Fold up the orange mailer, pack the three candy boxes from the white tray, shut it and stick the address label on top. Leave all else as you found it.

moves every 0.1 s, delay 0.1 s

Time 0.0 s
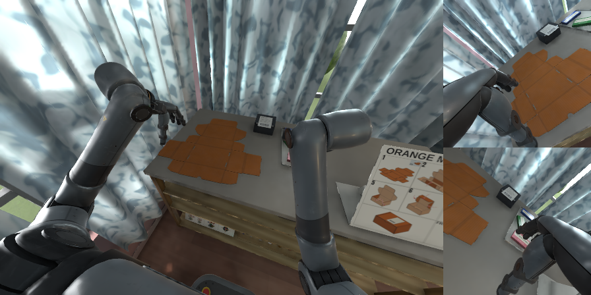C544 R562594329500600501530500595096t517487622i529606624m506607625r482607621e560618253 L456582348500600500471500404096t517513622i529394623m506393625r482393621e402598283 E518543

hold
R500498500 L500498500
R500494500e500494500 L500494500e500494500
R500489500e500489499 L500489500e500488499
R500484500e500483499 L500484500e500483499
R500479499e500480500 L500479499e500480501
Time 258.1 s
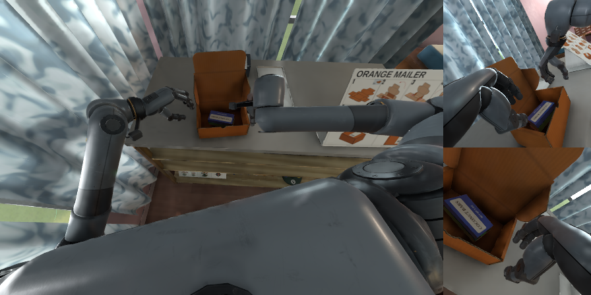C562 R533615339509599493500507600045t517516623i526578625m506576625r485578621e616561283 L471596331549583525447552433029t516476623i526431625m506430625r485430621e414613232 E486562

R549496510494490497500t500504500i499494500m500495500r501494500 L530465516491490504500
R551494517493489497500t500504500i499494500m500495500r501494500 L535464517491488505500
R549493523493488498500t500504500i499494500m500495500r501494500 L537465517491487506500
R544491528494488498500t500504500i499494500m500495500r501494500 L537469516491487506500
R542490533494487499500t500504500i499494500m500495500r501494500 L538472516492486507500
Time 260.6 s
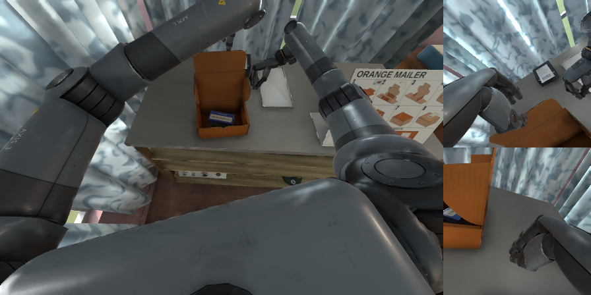C562 R535624389476593473406485532000t517541623i524552625m506550624r487551621e580577310 L505564372499600509511509401029t516476623i526431625m506430625r485430621e438552294 E486562

R470514481507492515500e503520488
R473513482508491515500
R478510486509491514500
R481508488509491513500
R487506492509490513500
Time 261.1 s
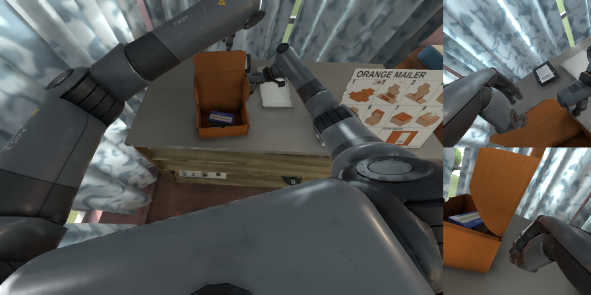C562 R520631381455587480410457512000t517540623i524552625m506550624r487551621e578586305 L505564372499600509511509401029t516476623i526431625m506430625r485430621e438552294 E486562

R491504497510490512500
R495502500509492510500
R498500501506494507500
R500499501503497503500
R500500500501499501500
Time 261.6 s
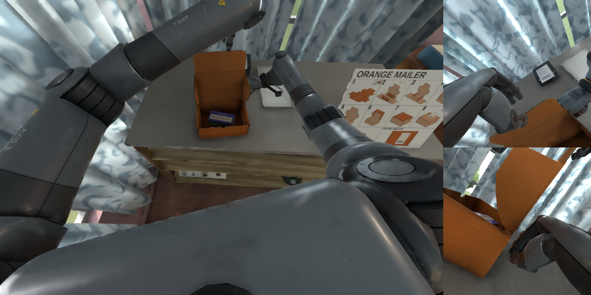C562 R516632379443581485420441492000t517540623i524552625m506550624r487551621e572586308 L505565372499600509511509401029t516476623i526431625m506430625r485430621e438552294 E486562

R500500500
Rt500502499m500499500
hold
hold
R499501499t501503499 L500508498t500495500i500505500m500505500r500506500
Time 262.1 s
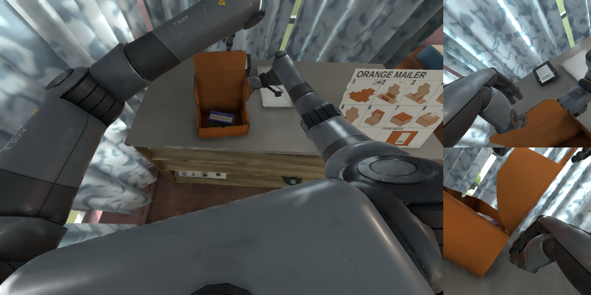C562 R516632380442580485420441491000t516540623i524551625m506550624r487551621e571585308 L505564372499600509511509401029t516476623i526431625m506430625r485430621e438552294 E486562

R498501498 L501517497501500500500
R497502496 L501522497t500495500i500505500m500505500
R496503495 L500520497t500496500i500505500m500505500r501506500
R495503495 L500513498t500497500i500505500m500505500r501506500
R495503495 Lt500497500i500505500m500505500r501506500
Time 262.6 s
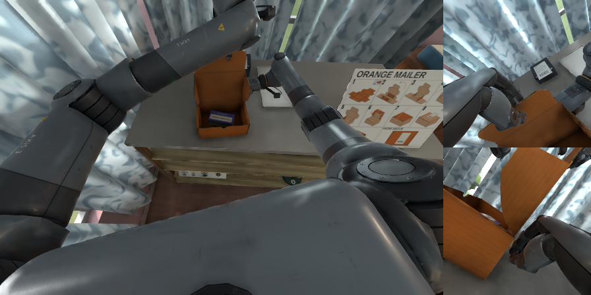C562 R514633378443581485420441492000t517540623i524551625m506550624r487551621e573588306 L505573371499600510511510401015t517470623i525438625m506438625r486439621e436557293 E486562

R495503495 Lt500497500i499506500m500505500r501506500
R495504495 L500500499501500501500t500496500i499505500m500505500r501506500
R496503496 L500500497505500501500t500496500i499506500m500505500r501506500
R497502496 L500500494509500501500t500496501i499506500m500506500
R498501497 L500500492510500501500t500496501m500505500
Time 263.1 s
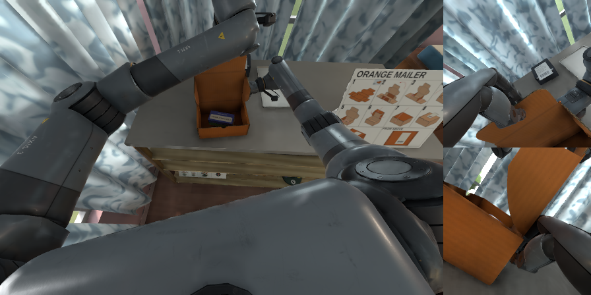C562 R512635375443580485420441491000t517540623i524551625m506550624r487551621e573590304 L505574370498599517511517402003t517465624i524446625m506445625r487447622e434559293 E486562

R498501497 L500500492511500501500t500499500i500502500m500501500r500502499
R498502497 L501501491514500501500t501490496i500506497m500502498r500503499
R497502497 L501502489517500502500t502481492i499511495m500504497r500505498
L501504487518500502500t503475489i499514493m500506496e486508495
L501505485518500502500r500506497
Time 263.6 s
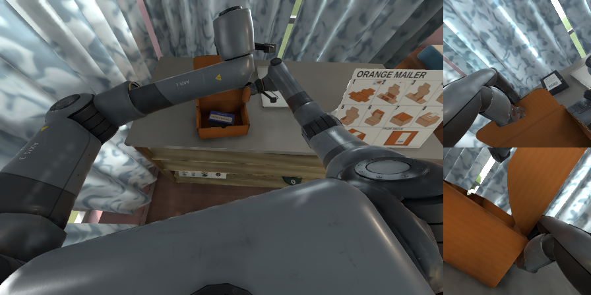C562 R511635374443580485420441492000t517540623i524551624m506550624r487551621e574591303 L506574366495590543510543410000t516463623i524448625m506447624r487447622e428563290 E486562

L501507484518500502500t504476490i499515493m500507497
Rt501510497i499494498m500498499 L501510484518500501500
Rt502517494i499490496m500496498 L501515485518500501500
Rt503522491i499487494m500495497 L501519486518499502500e496510495
Rt504523490i499486494m500494497 L501524489517499502500e498509496
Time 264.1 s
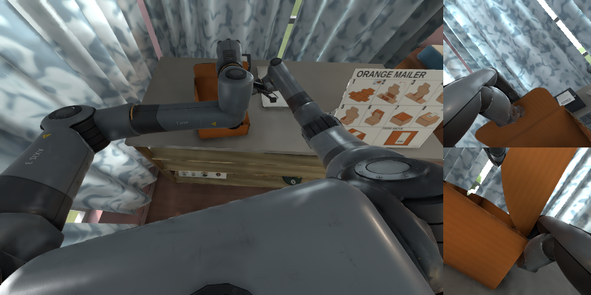C562 R511635375443580485420441492000t516543622i524551624m506550624r487551621e574591304 L507576358493570571508572431000t516461623i524448625m506447624r487447621e424569288 E486562

Ri499486493 L501527492515500502500r500505498
L500529495513500502500
L500525496512499501500
L500524498509499501500
L500522500506500501500t503475489m500506497r500501500
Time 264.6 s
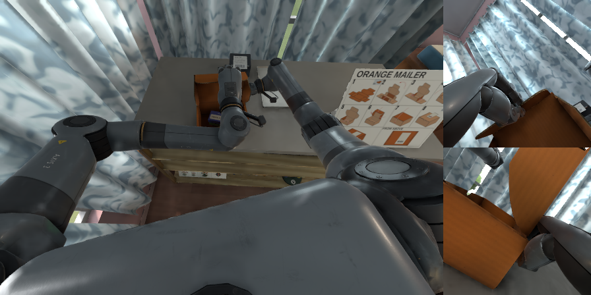C562 R511635374442580485420441492000t516544622i524551624m506550624r487551621e574591304 L507586354490549587506587451000t517463623i524448624m506447624r487449621e425574286 E486562

L500517502503500501500
hold
L500509503497500500500
hold
Lt502480493i499512496m500506498
L500508502t501493498i500504499m500502499r500501500
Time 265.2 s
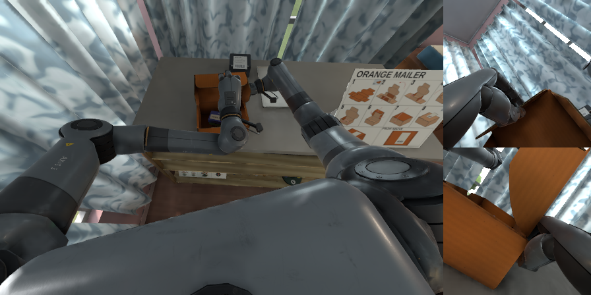C562 R511635374443580485420441492000t516544622i524551624m506550624r487551621e574591304 L507588353491544589505590456000t516463623i524447625m506446624r487448621e425576286 E486562

L500509501t500501500i500500499m500499500r500499500
L500511501i500499500r500499500e501501500
L500513501t500500499i500499499m500499499r500498500e502501500
L500513501496499500500t500500499i500499499m500499499r500498500
L500514502494499500500t500503499i501494499m500496499r499491500
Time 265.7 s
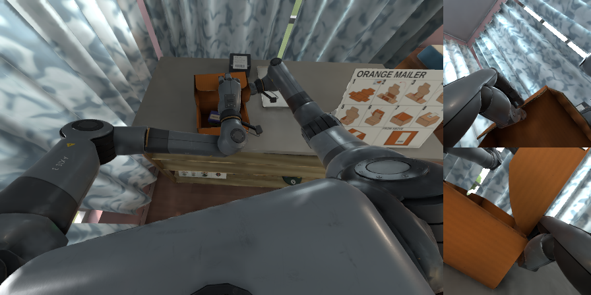C562 R511635374443580485420441492000t516544622i524551624m506550624r487551621e574591304 L507592352491546588505589454009t516468624i524444625m506442625r487446622e426577285 E486562

L500513503493500499500t501508499i501486499m500490500r499486499
L500512503492500499500t501514499i502481499m500484500r498483499
L499508502492500500500t501517500i502479499m500480499r499484500
L499504501491500500500t500510500i501489500m500483498r499488500
L499497500491499499500t500504500i500497500m500488498
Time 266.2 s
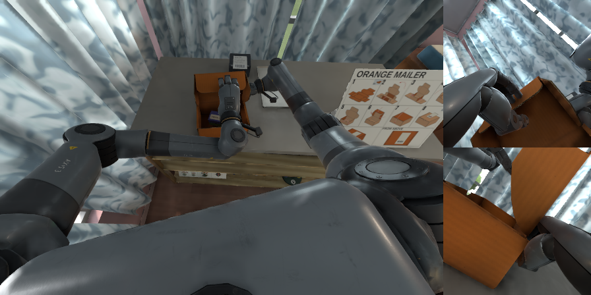C562 R511635374443580485420441492000t516544622i524551624m506550624r487551621e574591304 L507598352491556582506583444046t517484623i526422624m506421624r485426621e425578284 E486562

L500489498491499499500i500502501m500497500
L500480496488499499500m500505502e496492503
L500474495485500499500i500502501m500507502e497488505
L500470497483500498500m500506501e500488505
L500467500483500498500e503488506
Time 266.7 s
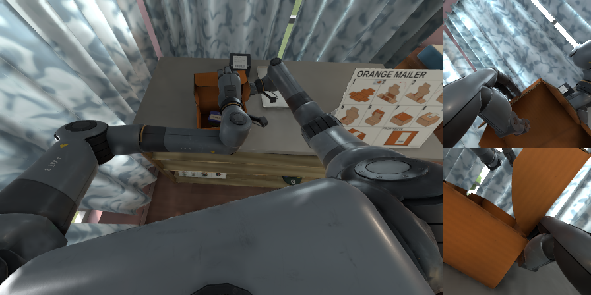C562 R511635374443580485420441492000t516544622i524551624m506550624r487551621e574591303 L507589350493573568508568427049t517485623i526421625m506419624r485421621e423574285 E486562

L500466503484500499500e506487507
Rt504518492i499487494m500495497 L500469506484500499500e509487508
Rt503517493i499488495 L499473509484499498500e511487508
Rt504521491i499486494m500494497 L499479512483499498500e511489507
R500500500t504521490 L498484516483500499500e512487507
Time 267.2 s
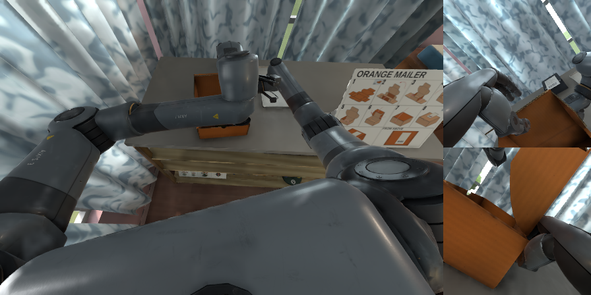C562 R511635374443580485420441492000t516544622i524551624m506550624r487551621e574591303 L507574353495591542510542410047t517485623i526422625m506421624r485421621e428567289 E486562

L498488518484500498500e513487507
Rt503514494i499489495m500495498 L498494521484500498500e513488506
Rt503515493i499488494 L498501523485500498500
Rt503514494i499489495 L498505520488500499500
Rt503511496i499491497m500496498 L498506515491500499500
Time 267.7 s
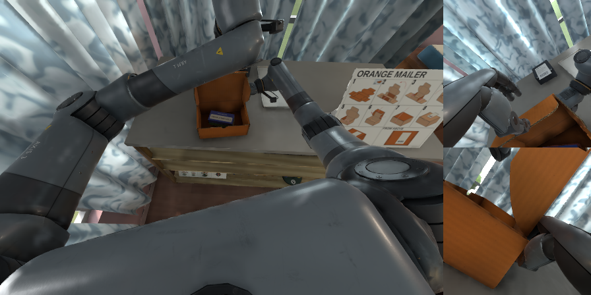C562 R511635374443580485420441492000t516544622i524551624m506550624r487551621e574591303 L506571362499599513511513401047t517485623i526422625m506421624r485421621e435561292 E486562

Rt503514494i499490496 L499504508
Rt503516493i499488495m500495497
Rt504519492i499486494m500494497
Rt504521490i499485493m500494496
L500501500
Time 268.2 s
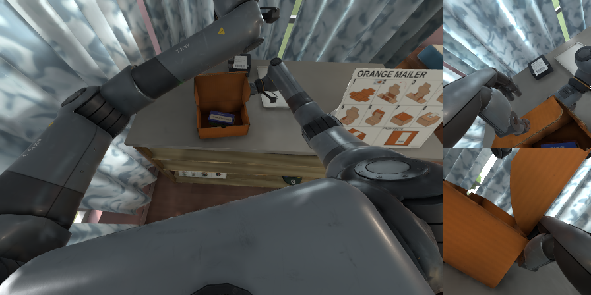C562 R511635374443580485420441492000t516544622i524551625m506550624r487551621e574591303 L506572365499600507511507401047t517485623i526422625m506421624r485421621e437560293 E486562

Rt503514494i499489495m500496498 L499506501499500500500e498498500
Rt502505498i500495498m500498500 L499511500498500500500e495497500
Rt501498500i500499500m500501501 L500518495497500500500e493499499
Rt501498500i500499500 L501524488496500499500e493506498
L501528489494500499500
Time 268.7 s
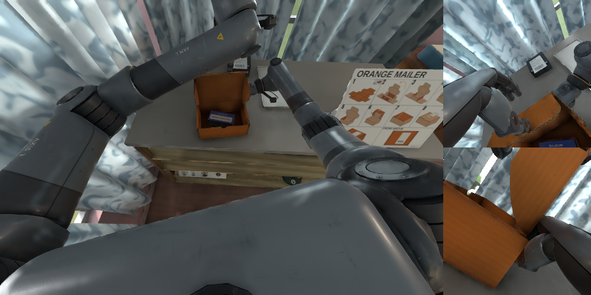C562 R511636374443580485420441492000t516542622i524552625m506551625r487551621e574591303 L506579364499600504511504401047t517485623i526422625m506421624r485421621e434561292 E486562

Ri500499499 L500530493493500499500t500499500
L500529499494500500500
Rt501508497i500495498m500498499 L500527501496500500500
Rt502515494i499491496m500495497 L500521499500500500500
Rt503520491i499487494m500494496 L500515496503500500500
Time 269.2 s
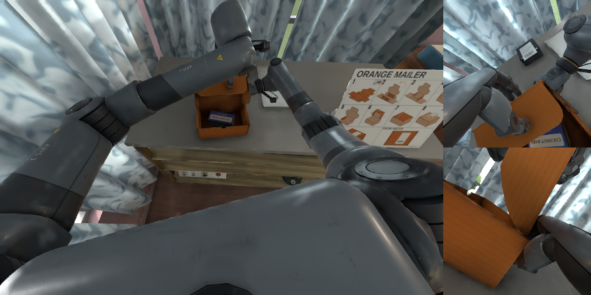C562 R511635374442580485420441492000t516542622i524551625m506551625r487551621e574591303 L506593361501600494511494401047t517485623i526422625m506421624r485421621e434567291 E486562

Rt504521490i499486493m500493496 L500512492506500501500
Ri499487494 L501510489509500501500t499499501
Rt505520491i499486494 L501511484513500501500
Rt504519491i499487494m500494497 L502513479517500502500
Rt503512495i499491496m500496498 L502515478518500502500
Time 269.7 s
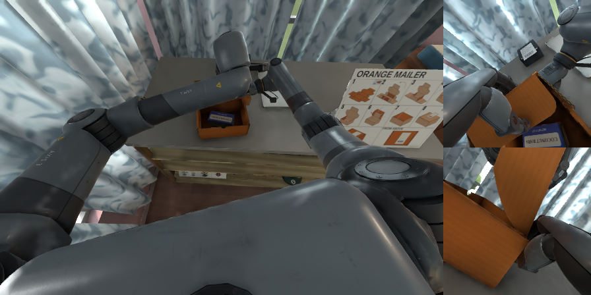C562 R511635374442580485420441492000t515544621i524551624m506550624r487551621e574591303 L507598356499599510511510401047t516485624i526422625m506421624r485421621e429574287 E486562

Rt502504498i500496498m500498499 L502516480518500502500t500499500i500500499
Rt501497500i500501500m500501500 L502519482518500502500
Rt500497500 L502523481518500502500t501499500i500503499m500503500
L502527482517501501500t501496499i500502500m500502500r500501500
L502529484515501501500t501492499i500505500m500503500
